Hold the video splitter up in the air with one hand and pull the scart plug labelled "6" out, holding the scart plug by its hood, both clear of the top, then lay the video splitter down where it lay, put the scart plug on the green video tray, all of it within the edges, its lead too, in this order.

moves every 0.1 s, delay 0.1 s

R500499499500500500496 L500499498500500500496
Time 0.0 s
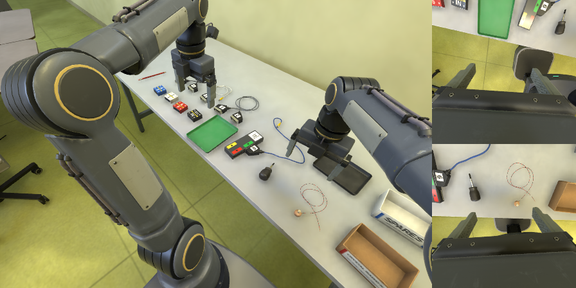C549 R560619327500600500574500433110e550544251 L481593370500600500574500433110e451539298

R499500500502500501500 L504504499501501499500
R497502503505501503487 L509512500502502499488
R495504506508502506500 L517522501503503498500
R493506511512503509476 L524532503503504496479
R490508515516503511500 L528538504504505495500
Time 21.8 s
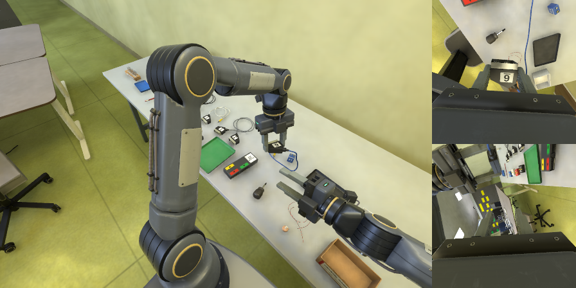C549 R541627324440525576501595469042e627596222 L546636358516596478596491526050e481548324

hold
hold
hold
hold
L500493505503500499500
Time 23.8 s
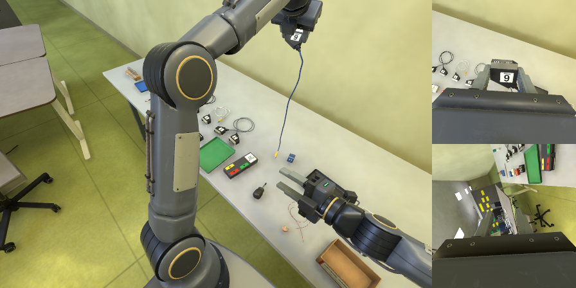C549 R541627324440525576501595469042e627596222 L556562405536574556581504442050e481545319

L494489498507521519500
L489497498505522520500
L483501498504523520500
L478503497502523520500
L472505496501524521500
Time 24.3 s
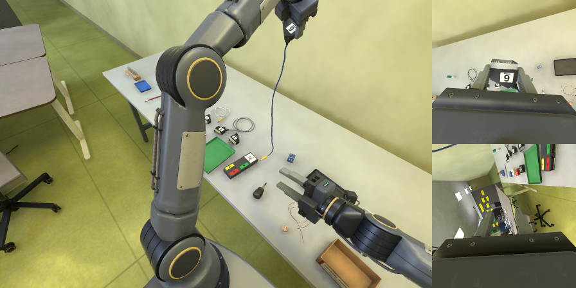C549 R541627324440525576501595469042e627596222 L550559404531580552544536418050e485547322

L467507495500525521500
L460508494498526521500
L455509493496526520500
L454510491496526519500
L454510490496527518500
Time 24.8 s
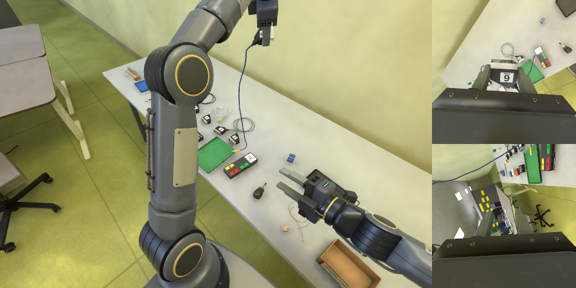C549 R541627324440525576501595469042e627596222 L530563402520591537486540409050e480548324

L457508488496527516500
L459508487496528515500
L463507486496528514500
L466506485497528512500
L469506485497528511500
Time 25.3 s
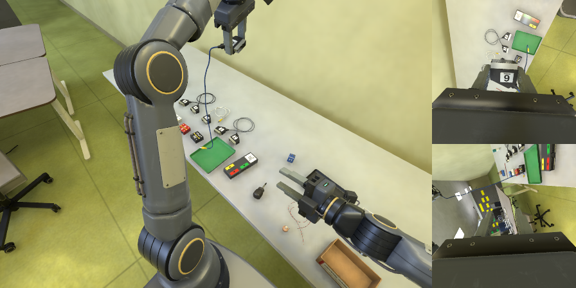C549 R541627324440525576501595469042e628596222 L509568396509597523434523429050e469546322

L471506485498527509500
L477505488498522507500
L483503491498516505500
L490501495499508503500
L495500498
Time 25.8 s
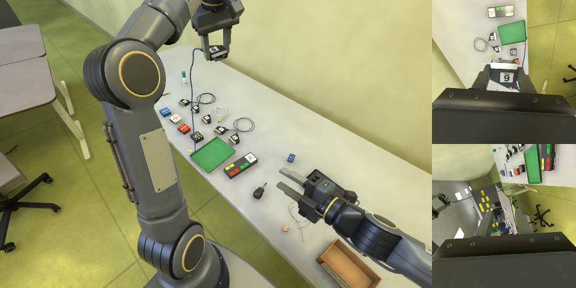C549 R541627324440525576501595469042e628596222 L497571391504598517409510460050e462544317

L498499499500500501500
hold
hold
hold
hold
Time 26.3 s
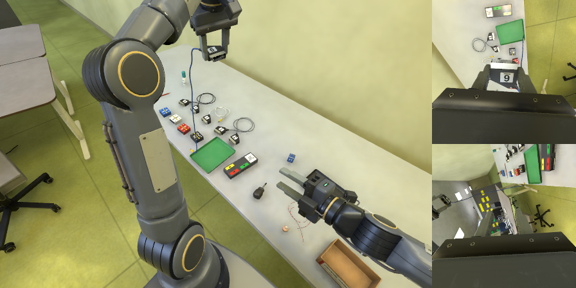C549 R541627324440525576501595469042e628596222 L496571391503599517409509460050e461544316

hold
hold
hold
hold
hold
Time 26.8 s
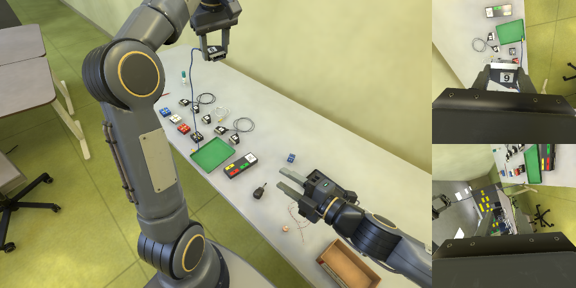C549 R541627324440525576501595469042e628596222 L496571391503598517409509460050e461544316

hold
hold
hold
hold
hold
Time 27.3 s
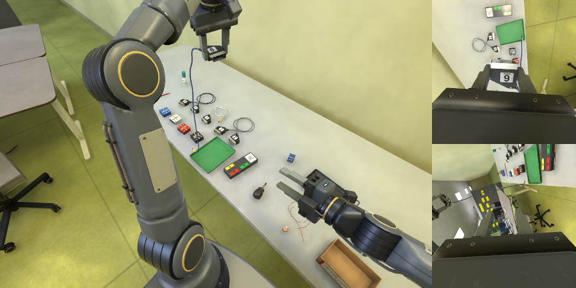C549 R541627324440525576501595469042e628596222 L496571391503598517409509460050e461544316

hold
hold
hold
hold
hold
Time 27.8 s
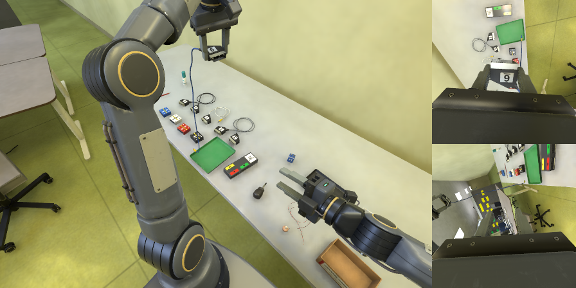C549 R541627324440525576501595469042e628596222 L496571391503598517409509460050e461544316

hold
hold
L501499496
L504500494
L505500493
L505500493
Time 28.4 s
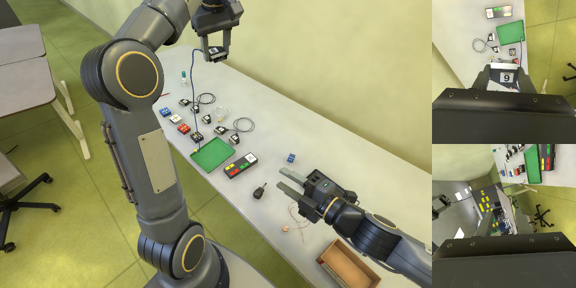C549 R541627324440525576501595469042e628596222 L497572390503598517409509460050e461543316

L505500493
L506501493
L506502493
L506504493
L505504493
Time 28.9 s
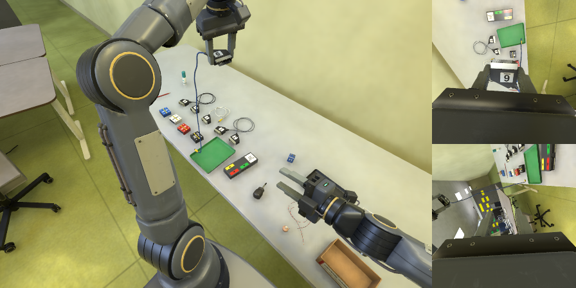C549 R541627324440525576501595469042e628596222 L500572387503598517409509460050e460543314

L505505493
L508507493
L511509494500499499500
L515514500500492498500
L518519507499482497500
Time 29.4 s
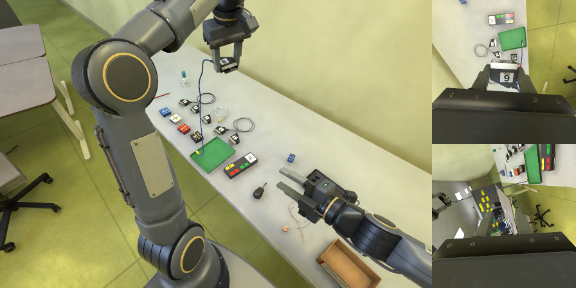C549 R541627324440525576501595469042e628596222 L505577384503598517410510458050e460542312

L519525515499474495500
L517526521500469494500
L512526523499465494500
L506525522499465494500
L500526520499466494500
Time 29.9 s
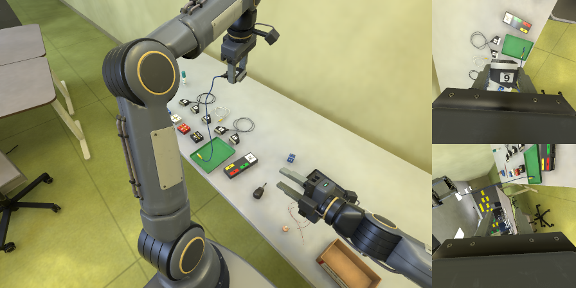C549 R541627324440525576501595469042e627596222 L513591394503599516445515418050e466545320

L495527519499465494500
L489526515499466494500
L485528511499465494500
L482528508499465494500
L481527506498466495500
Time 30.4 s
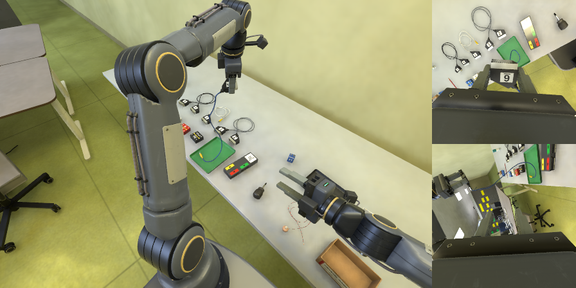C549 R541627324440525576501595469042e627596222 L509606403503599516508516402050e469548325

L479528505498465495500
L479530504498465495500
L479530501498466495500
L479531499498465495500
L480530498498464495500
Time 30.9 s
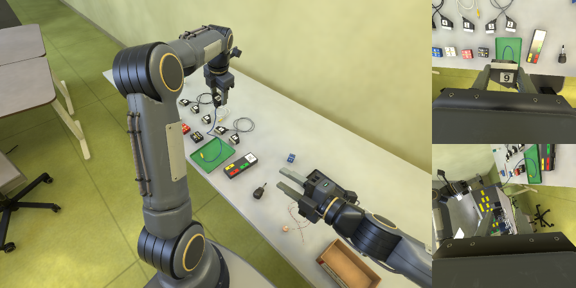C549 R541627324440525576501595469042e628596222 L498623406502599514567509426050e467549326

L481531497498465496500
L483532495498465496500
L485531494498465496500
L488531493498465496500
L490532492498465496500
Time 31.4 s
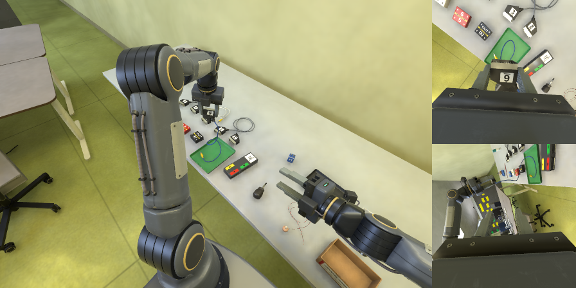C549 R541627324440525576501595469042e628596222 L490638404502599512597501477050e468550328

L492531491498466497500
L493532489497465497500
L495531488498465497500
L496531487498466498500
L498531485498465498500e509508509
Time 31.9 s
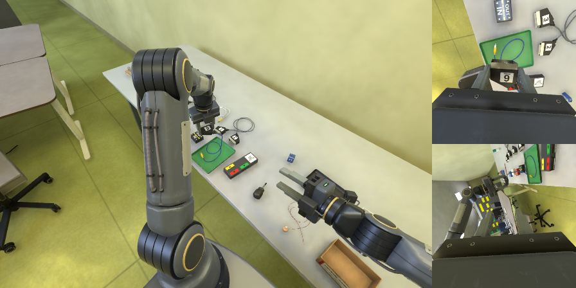C549 R541627324440525576501595469042e628596222 L485658399501600508588495547050e472553332

L500530485497465498500
L501530487497465498500
L505531491498465498500
L507530498498465499500
L509529503498465500500
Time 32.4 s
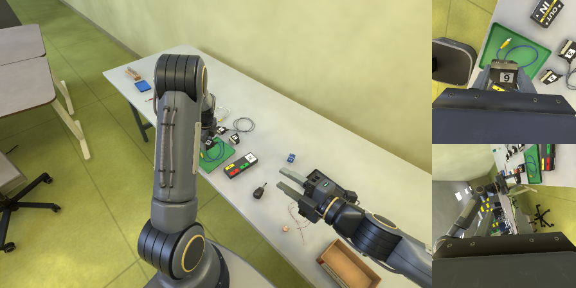C549 R541627324440525576501595469042e627596222 L486675393501600503541497591050e478558337

L511526509498468500500
L512523512499471500500
L510518512499478499500
L507512511500485499500
L503506506500492500500
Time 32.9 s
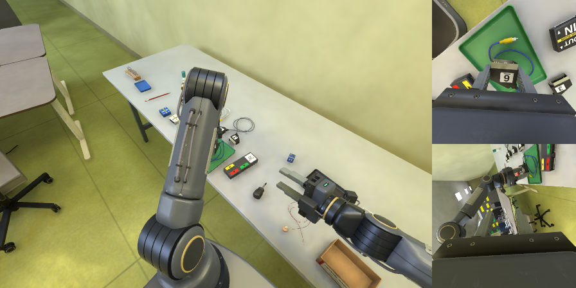C549 R541627323440525576501595469042e627596222 L492688399500600500490500600050e490570345

hold
hold
hold
L499506503
L498513507
L498516506
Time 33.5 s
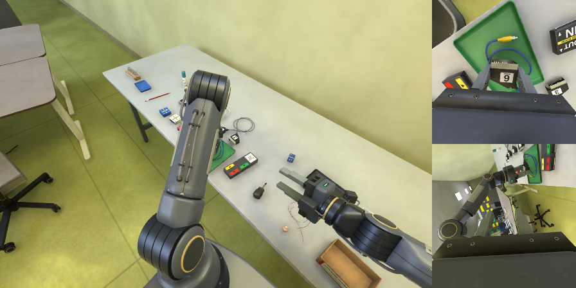C549 R541627324440525576501595469042e627596222 L492690401500600500486500599050e491574348

L499514503
L499511501
L499508500501499500510
L500504499500499500508
L500500499500500500500
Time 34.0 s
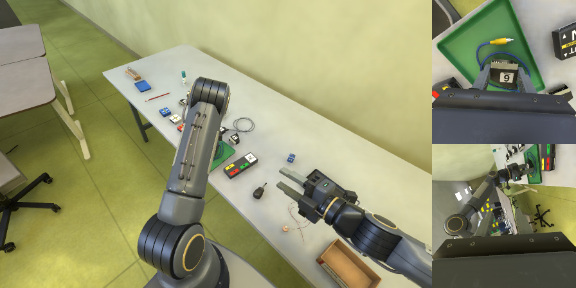C549 R541627323440525576501595469042e627596222 L492697403500600500485500599050e492580351

hold
hold
hold
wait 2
L500491499
L500482499
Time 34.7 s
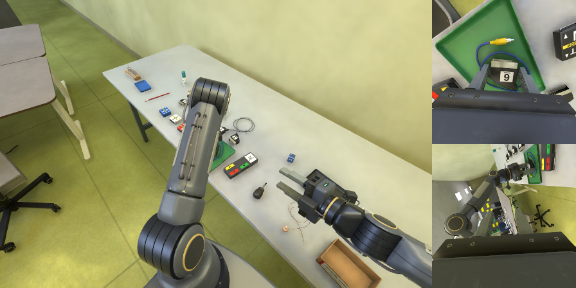C549 R541627323440525576501595469042e627596222 L492697403500600500485500599058e492580351

L499470499
L499462499
L500456498
L500455498
L500464499
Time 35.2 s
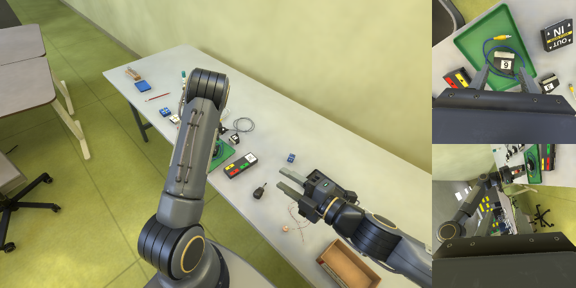C549 R541627323440525576501595469042e627596222 L492681403500600500485500599058e490569345

L500476500
L500488500
hold
hold
hold
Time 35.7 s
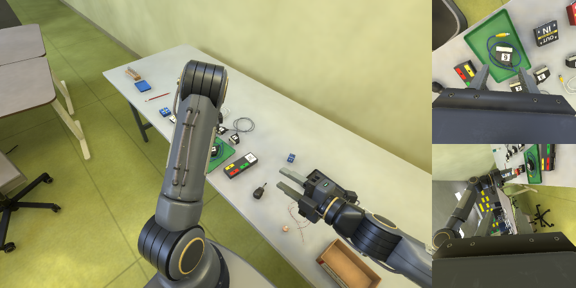C549 R541627324440525576501595469042e627596222 L492670403500600500485500599058e489564340

hold
hold
hold
hold
hold
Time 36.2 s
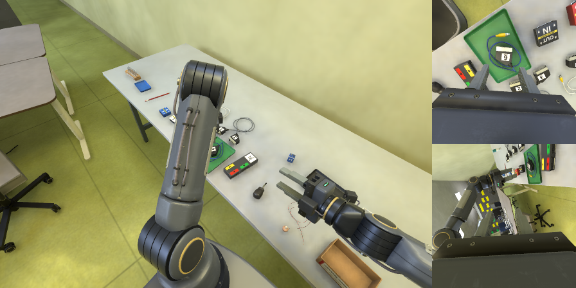C549 R541627324440525576501595469042e627596222 L492670403500600500485500599058e489564341

hold
hold
hold
hold
hold
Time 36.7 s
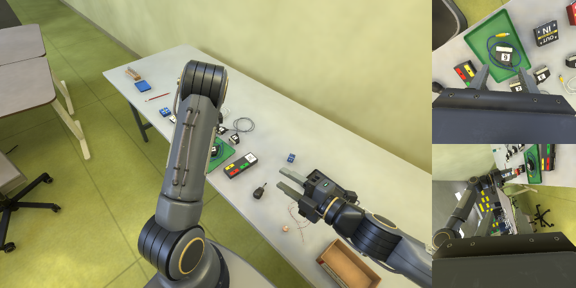C549 R541627324440525576501595469042e627596222 L492670403500600500485500599058e489564341

done
